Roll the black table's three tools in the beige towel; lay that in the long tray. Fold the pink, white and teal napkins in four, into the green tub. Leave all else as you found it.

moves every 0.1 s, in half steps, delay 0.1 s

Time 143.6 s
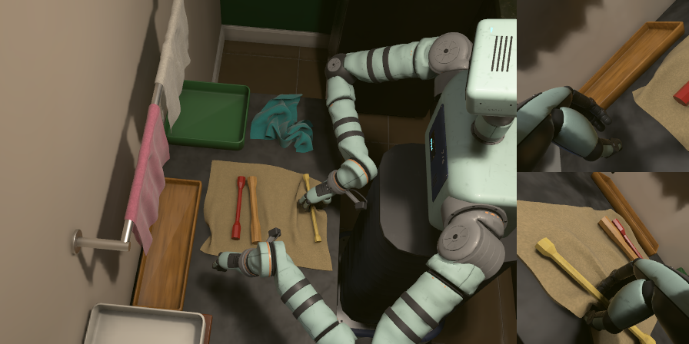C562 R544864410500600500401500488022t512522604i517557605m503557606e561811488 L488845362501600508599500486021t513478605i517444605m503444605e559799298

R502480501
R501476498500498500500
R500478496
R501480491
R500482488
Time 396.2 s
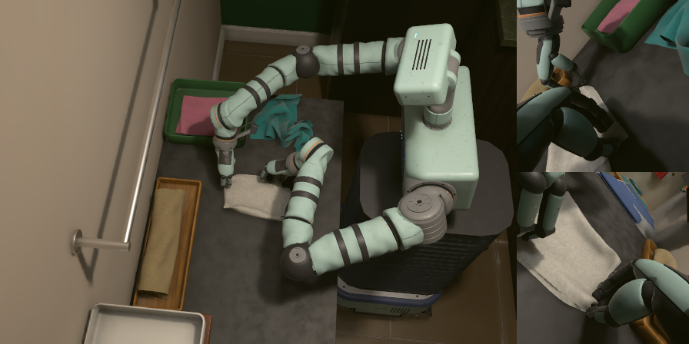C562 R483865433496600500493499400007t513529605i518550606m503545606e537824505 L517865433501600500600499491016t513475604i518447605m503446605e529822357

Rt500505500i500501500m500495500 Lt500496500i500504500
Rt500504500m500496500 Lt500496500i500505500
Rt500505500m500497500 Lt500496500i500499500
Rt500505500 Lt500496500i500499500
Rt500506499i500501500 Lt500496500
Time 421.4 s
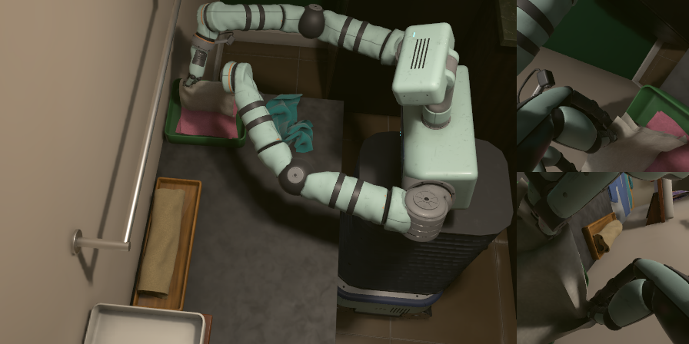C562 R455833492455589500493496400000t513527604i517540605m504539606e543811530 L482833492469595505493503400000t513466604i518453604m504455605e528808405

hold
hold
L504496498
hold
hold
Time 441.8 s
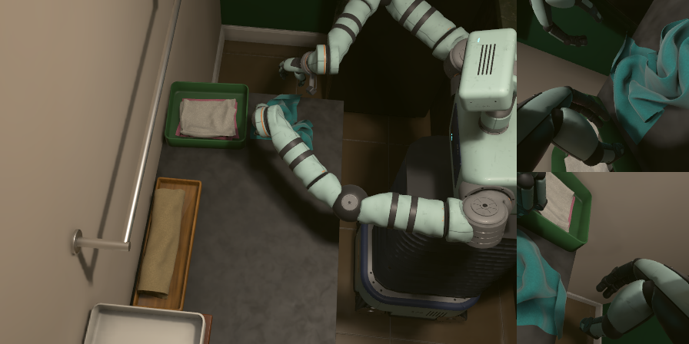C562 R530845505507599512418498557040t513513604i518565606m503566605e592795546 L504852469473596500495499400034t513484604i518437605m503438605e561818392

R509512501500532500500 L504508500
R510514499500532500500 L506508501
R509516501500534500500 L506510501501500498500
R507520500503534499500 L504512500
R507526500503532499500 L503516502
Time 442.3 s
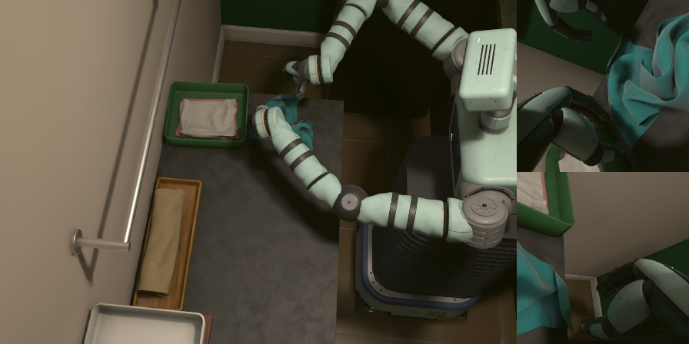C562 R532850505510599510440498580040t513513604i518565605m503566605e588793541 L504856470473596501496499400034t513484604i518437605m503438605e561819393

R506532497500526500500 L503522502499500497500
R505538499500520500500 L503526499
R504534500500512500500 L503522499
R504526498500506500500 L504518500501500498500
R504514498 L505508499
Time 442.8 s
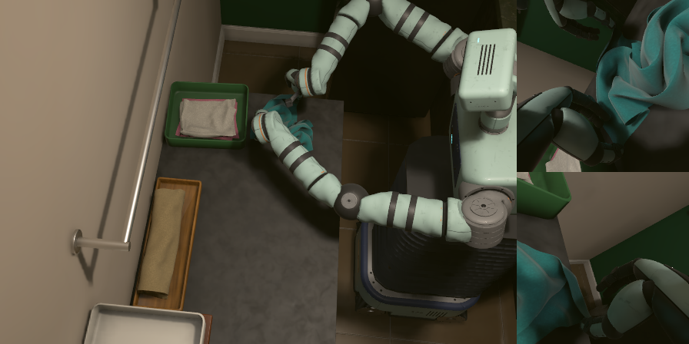C562 R533860505512599508457498590040t513513604i518565606m503566605e584795536 L504863471475597500495499400034t513484604i518437605m503438605e562822396

hold
hold
hold
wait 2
L503496495
hold
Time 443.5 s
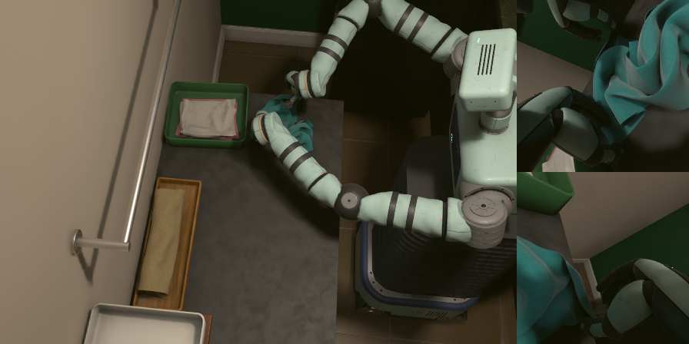C562 R533861505512599508457498590040t513513604i518565606m503566605e583796536 L504864471476597501496500400034t513484604i518437605m503438605e563823396

hold
hold
R503500499 L504498498
R501502498 L504500498
R501506498 L502502497
R502508497 L502502497499500497500
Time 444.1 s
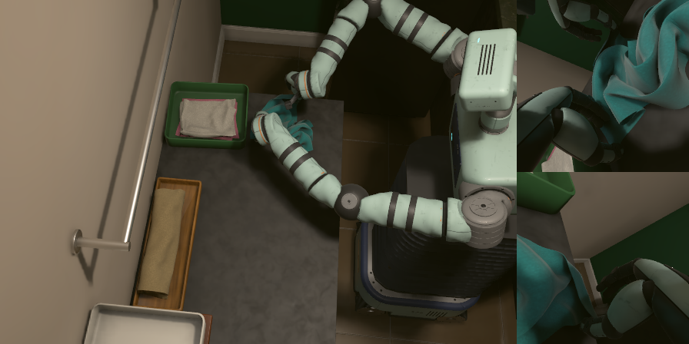C562 R533862505512599508457498590040t513513604i518565606m503566605e583796536 L504864471476597501496500400034t513484604i518437605m503438605e563823396

R502508497 L504502498
R503506499 L504500498
R503504499 L505502496
R501502498
L504502498
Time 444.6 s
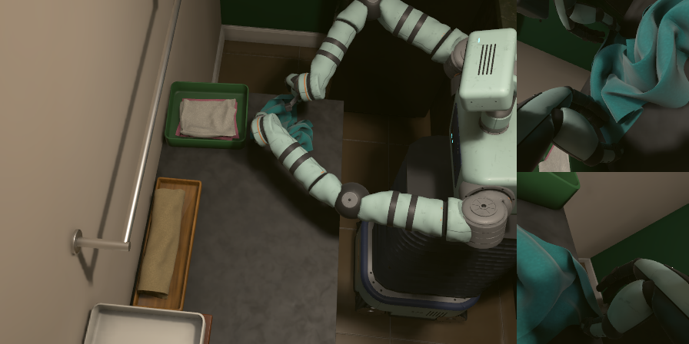C562 R533865505512599508457498590040t513513604i518565606m503566605e583798536 L504865471477597501496500400034t513484604i517437605m503438605e563823397

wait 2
R501498498t500503500i500497500m500497500 Lt500497500i501502500m500502500
Rt500505500i500495500m500495500 Lt500495500i501504500m500505500
Rt500505500i500495500m500495500
Rt500505500i500494500m500495500 Lt500496500i500504500m500505500
Rt500504500i500494500m500495500 Lt500497500i500504500m500505500
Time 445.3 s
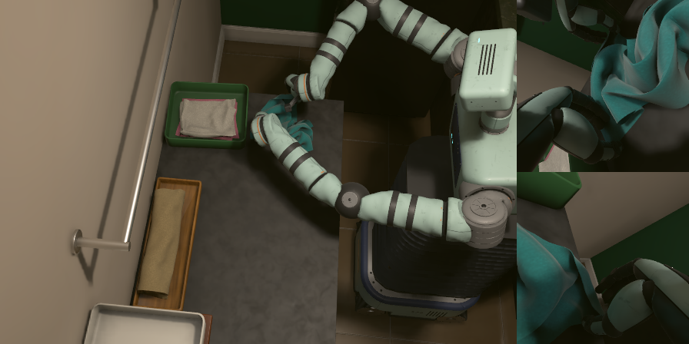C562 R533865505512599508457498590032t513517604i518561606m503561605e583798535 L504865471477597501496500400028t513480604i518439605m504441605e563823397

Rt500504500i500494500m500495500 Lt500497500i500504500m500505500
Rt500504500i500494500m500495500 Lt500497500i500505500m500505500
Rt500504500i500494500m500495500 Lt500496500m500505500
Rt500504500i500494500m500494500 Li501506500m500505500
Rt500504500i500494500m500494500 Lt500497500i501506500m500505500
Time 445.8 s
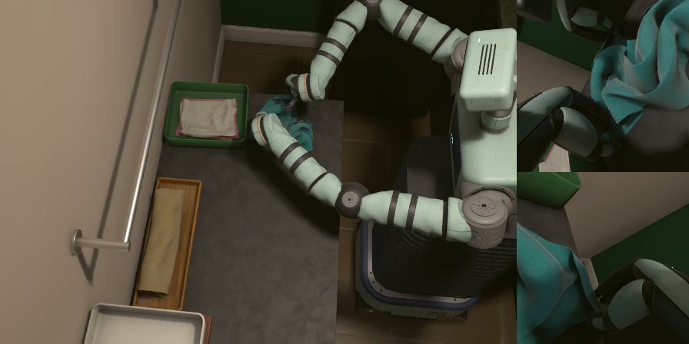C562 R533865505512599508457498590018t513523604i518552606m504554606e583798535 L504865471477597501496500400019t513476604i517440606m504449605e563823397

Rt500504500i500494500m500494500 Lt500497500i501506500m500505500
Rt500505500i500493500m500494500 Lt499497500i500507499m500505500
Rt500505500i500493499m500494500 Lt499496500i500508499m500505500
Rt500505500i500493498m500494499 Lt500496500i500508499m500505500
Rt500505500m500494499 Lt500496500i500506500m500505500
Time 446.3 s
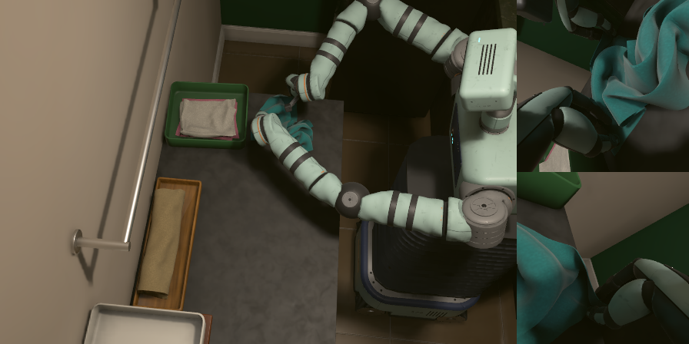C562 R533865505512599508457498590003t513529605i518543606m503545606e583798535 L504865471477597501496500400008t513471604i517445606m504456605e563823397

Rt500506500m500494500 Lt500496500i500506500m500505500
Rt500507499 Lt500496500i500507500
Rt500508499 Lt500496500i500508499
Rt501510497i499496499m500497498 Lt500495500i500509498
Rt501516495i499492497m501495497 Lt500495500i500509498
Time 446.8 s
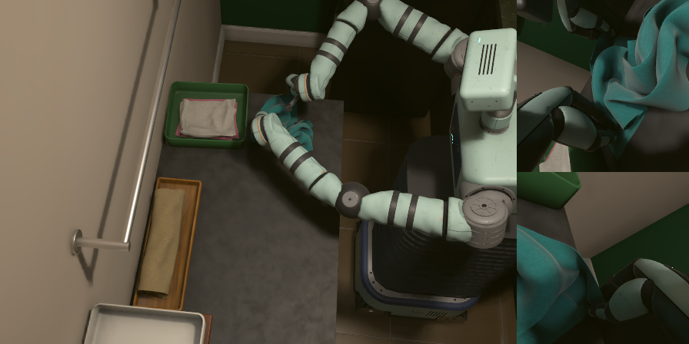C562 R533865505512599508457498590000t513531606i518542605m503540607e583798535 L504865471477597501496500400000t513466605i517451607m503461606e563823397

Rt502521492i498488495m501493496 Lt500494499
L503502495500500500500t500494499i500506499
Rt502521492i498488495 Li500503499m500502499
Lt501489496i500507497m500504497
Lt502481493i499511495m501506496
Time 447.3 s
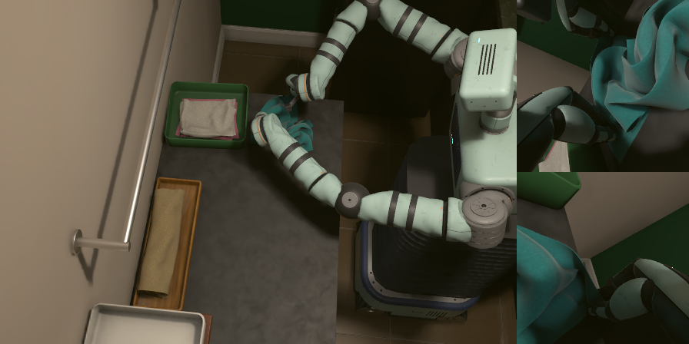C562 R533865505512599508457498590000t513532606i518541605m504539606e583798535 L504865471477597501496500400000t513465606i518457606m503461606e563823397

Lt502478492i498512495m501507496
hold
hold
Li496507497
hold
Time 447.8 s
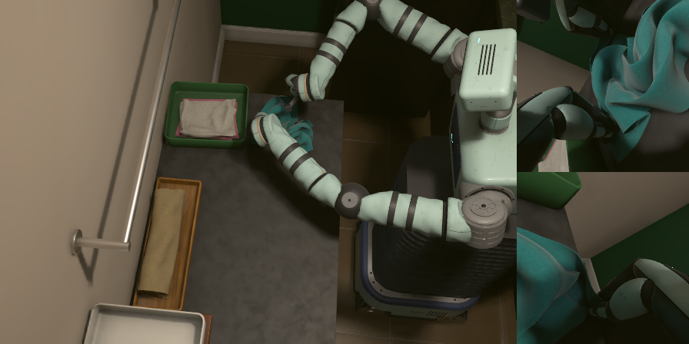C562 R532865505512599508457498590000t511532605i515541605m504539606e583798535 L504866471477597501496500400000t512459604i521463604m503463605e563823397

hold
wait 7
R502494492499496502500 L503500488
R501490487501492503500 L503500476
R498486480501490503500 L501500466
R495484476501488503500 L501500459500502500500
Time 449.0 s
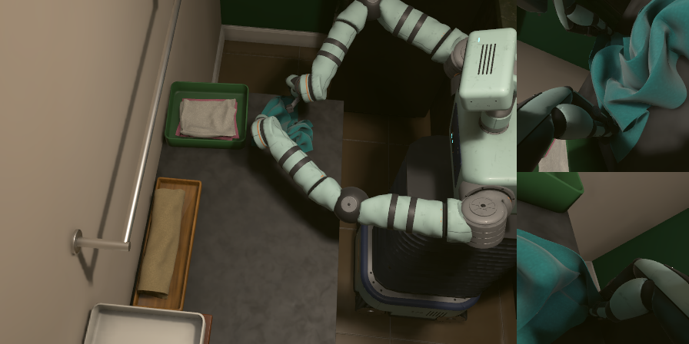C562 R532864504511599508453498588000t511532605i515541605m504539606e583798535 L504865468477597501496500400000t512459604i521463604m503463605e563824394

R494484475501486503500 L500500456
R492484474501486503500 L500500456
R491484472502486504500 L502500457
R489484471502484504500e491510488 L502500457500502500500
R489484468500484504500e492514490 L499500458
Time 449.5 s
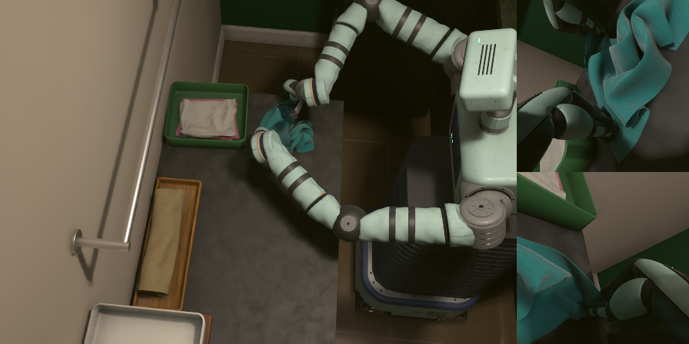C562 R530861497507599511442495581000t511532605i515541605m504539606e581797533 L504865457477597501495500400000t512459604i521463604m503463605e561827383

R486486469500484504500 L498500457498504499500
R484488468500482504500 L497500459498504499500
R483488467499482506500 L494500462500504500500
R482488468500482507500 L492500463500504500500
R482488468501482505500 L492500463
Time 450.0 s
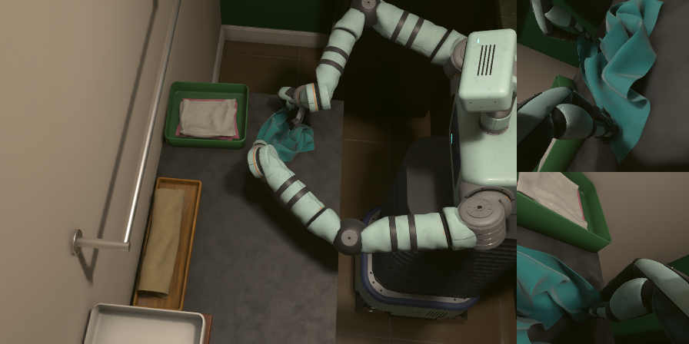C562 R525858488500599511430492571000t511532605i515541605m504539606e579799530 L502865447477597502491500400000t512459604i521463604m503463605e561829375

R479490469500482504500 L492500463500504500500e500494488
R479492469499482506500 L491500464
R479494469499480506500 L489500463500504500500
R478494471500478507500 L489500463
R476494470499476509500 L489500463500504500500
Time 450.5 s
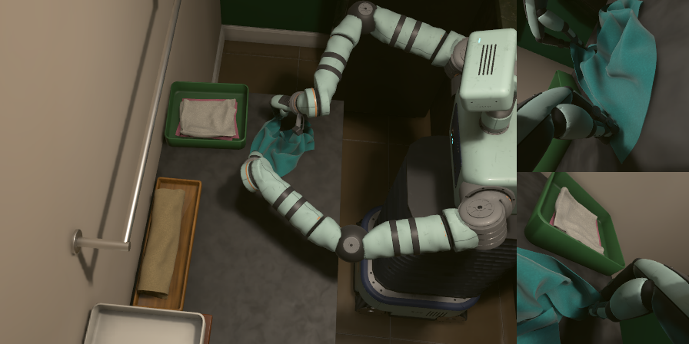C562 R518856480494599511419489557000t511532606i515541605m504539606e577802526 L499865438477597503488500401000t512458604i521463604m503464605e562828370

R477494472498476508500 L486500464498506499500
R478496478498478508500 L487500467
R482498480498482508500 L490500473499504502500
R486496485499486506500 L493500480
R490496489500490504500 L496500484
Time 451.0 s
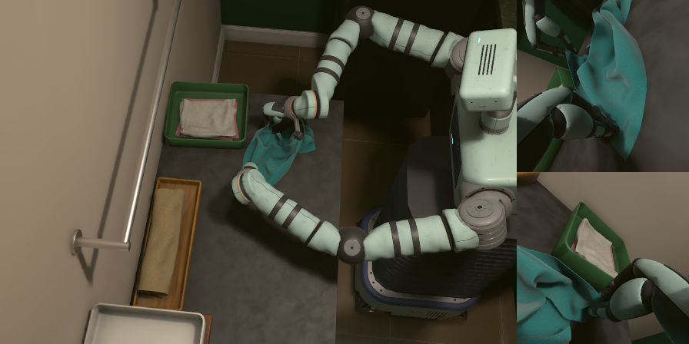C562 R511856473485599507410484541000t511532606i515540605m504539606e576806525 L495865430477597504484500401000t512458604i521463604m503464605e562827369

L499500490
hold
hold
hold
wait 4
R502498501500498500500 L504492498500496500500t502488495i496505498m501502499
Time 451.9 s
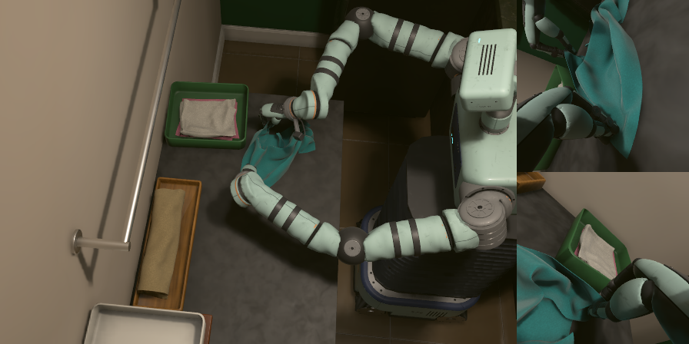C562 R510855472484598507409482538000t511532606i515540605m504539606e576806525 L495865428477597503484500401000t512458604i521463604m503464605e562827369

R502498501500496500500 L505484496501490498500t501502499i497497500m500493500
R503496499497494501500 L506476494501484498500t500518501i497484501m500482501
R504496500496494502500 L507472492499476497500t501524502i499481501m499478502
R504496505497492501500 L507476495500470496500t501523502i500484501m500482502
R502496504497492501500 L506482497503468495500t501516501i499489501m501490500
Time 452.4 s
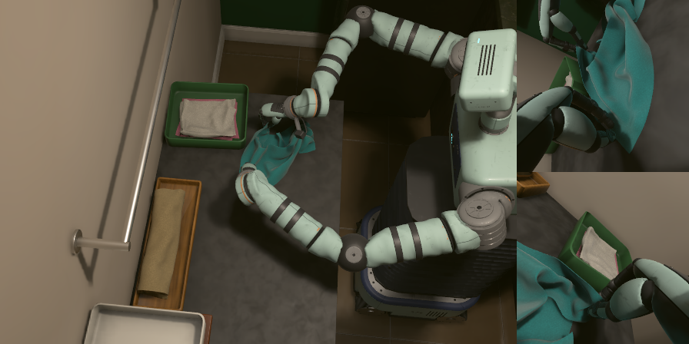C562 R510856472483598504408482534000t511532606i515540605m504539606e577807527 L495861427479598500500499400012t512471605i518447605m502446606e562826364

R502498501497492501500 L504486500503466495500
R501498503497492501500 L504490500502466497500
R501498503497492501500 L503490499502466497500t500501500
R503496502496492502500 L504490500503466495500
R503496502496492502500 L505490499502466497500
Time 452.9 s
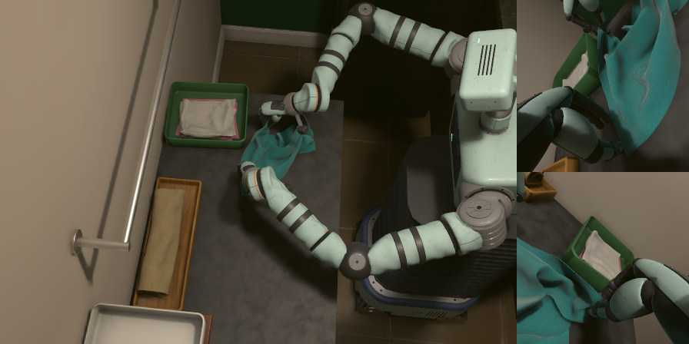C562 R510856473482598501405483527000t511532606i515540605m504539606e579808530 L496859426484599496532501405028t512481605i517441606m503440605e563824358

R501496503497492501500 L505492499500466496500e497486494
R501498503497492501500 L503494499501466494500e497484498
R502498501497490501500 L503494499503466495500
R502496501497492501500 L504494500502466497500
R502496504497492501500 L504496500502466497500
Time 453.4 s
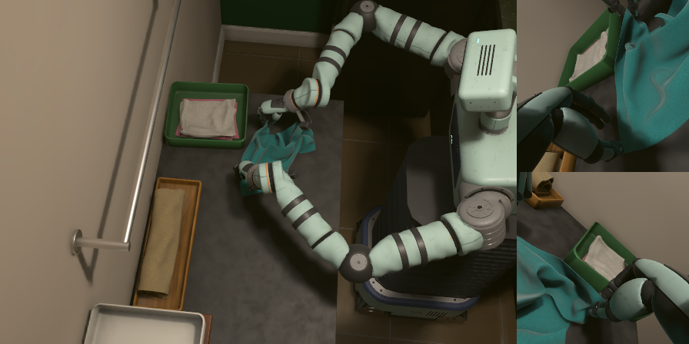C562 R510856473481598496404483520000t511532606i515540605m504539606e581808534 L497857426491599493561500421028t512481605i517441606m503440605e563821356

R502496501497494501500 L503496499504466498500
R502498501497494501500 L504498500504466498500
R502498501497494501500 L504498500504466498500
R502496501497494501500 L504498500504466498500
R501496503497494501500 L504498500503466499500
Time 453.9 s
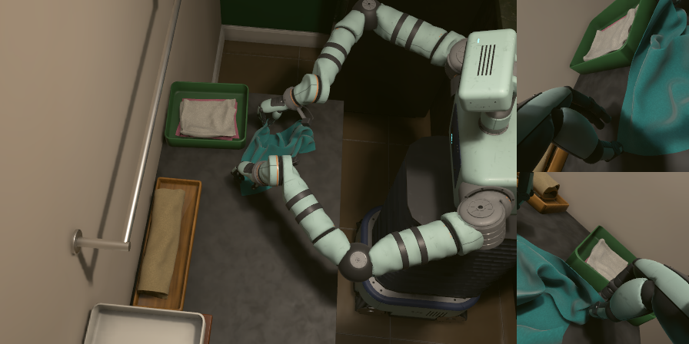C562 R510856474481598493403482514000t511531606i515540605m504539606e582809536 L497858426496600494583500445028t512481605i517441606m503440605e562819356

R502498504497494501500 L504498500504466500500
R503498502497496501500 L504500500505466499500
R502496501498496499500 L503500502504466498500
R502496501498494499500 L503500502504466498500
R502496501497494501500 L504500500504466498500
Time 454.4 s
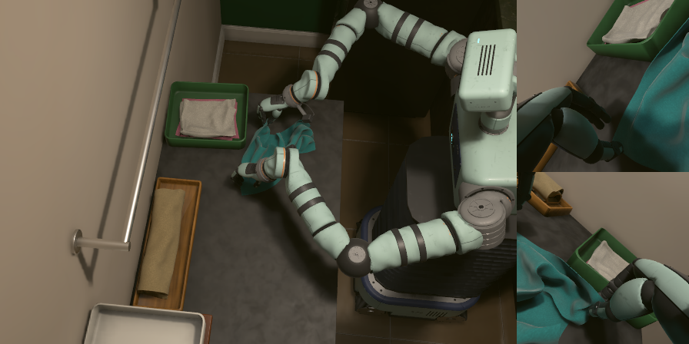C562 R510856474482598490402483510000t511531606i515540605m504539606e584809538 L498858427499600497597500475028t512481605i517441606m503440605e562819358

R502496501497494501500 L504502500504466498500
R502496501497494501500 L503504502503466499500
R502498501 L503510502502470501500
R503498502500498500500 L504514500500476500500
L504514500500482500500
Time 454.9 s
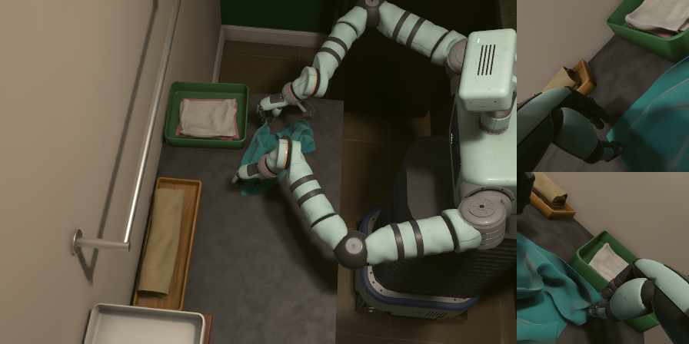C562 R509856475482598487402483506000t511531606i515540605m504539606e585810539 L498861427500600500600500505028t512481605i517441606m503440605e561819363

R503496499500498500500 L504510500500488500500
L504504500500494500500
hold
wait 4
L502498501
hold
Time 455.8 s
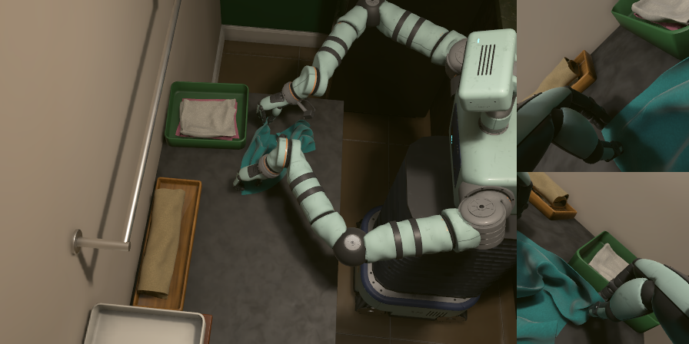C562 R510856475483598487402483505000t511531606i515540605m504539606e585810540 L498863428501600500599499513028t512481605i517441606m503440605e560820366

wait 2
L503498499
L503500499
L504504500
L506506501
L506506501
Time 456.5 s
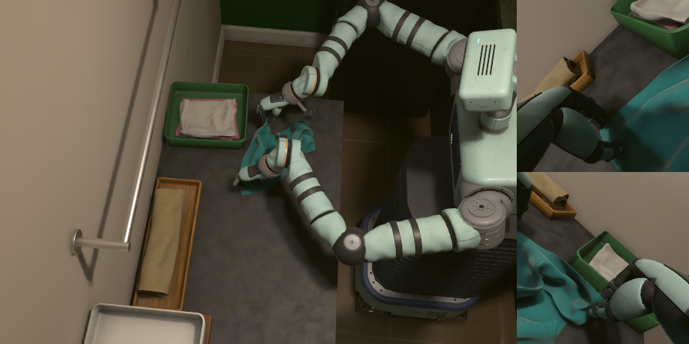C562 R510856475483598487402483505000t511531606i515540605m504539606e585810540 L498864428501600500599499513028t512481605i517441606m503440605e560821366

L506504501
L504502500
L504502500
L504502500500500500500i501500499
hold
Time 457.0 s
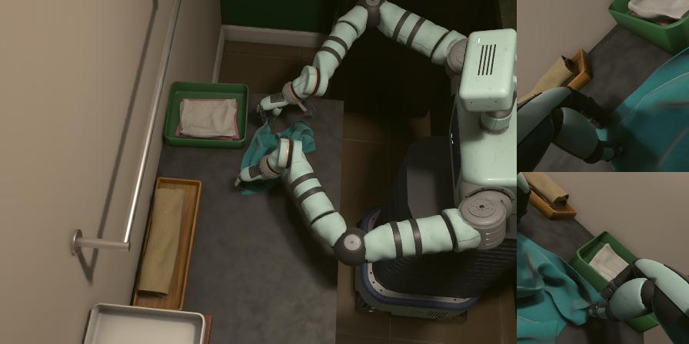C562 R510855475482598487402483505000t511531606i515540605m504539606e585810540 L499865428500600500599500513029t512481605i517440606m503440605e561822366

hold
hold
Lt500497500i500501500m500503500
Lt500495500i500503500m500505500
hold
Lt501495500i500503500m500505500
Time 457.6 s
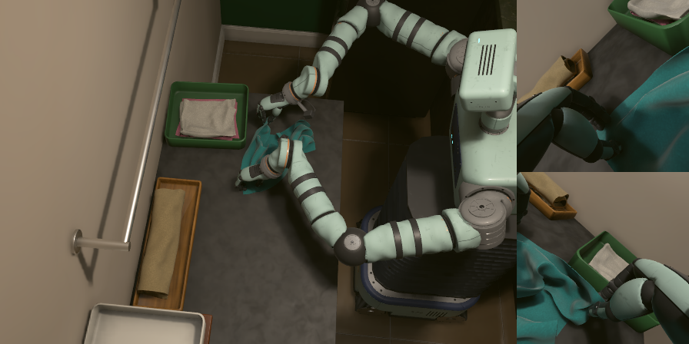C562 R510855475483598487402483505000t511531606i515540605m504539606e585810540 L499865429500600500599500513024t512479605i518442605m503443605e561822366

Lt501495500i500503501m500505500
Li500503501m500505500
Lt500495500i500504500m500505500
Lt500495500i500506500m500505500
Lt500495500i500506500m500505500
